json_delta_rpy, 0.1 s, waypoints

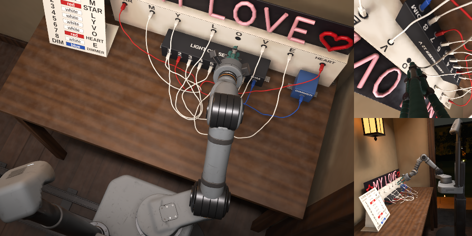R 726 -34 188, 84 9 -53, -53 -5 -85, 16. Base. Camera -75 -123 1522, 34 14 -93, 35 -94 -1

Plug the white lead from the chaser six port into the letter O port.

{"arm": {"position": {"x": 30.1, "y": 5.9, "z": -18.0}, "rotation": {"roll": 0.5, "pitch": -0.2, "yaw": 3.8}, "grip": 0.07}, "base": {"forward": 0.0, "left": -0.1, "turn_left": 0.0}}
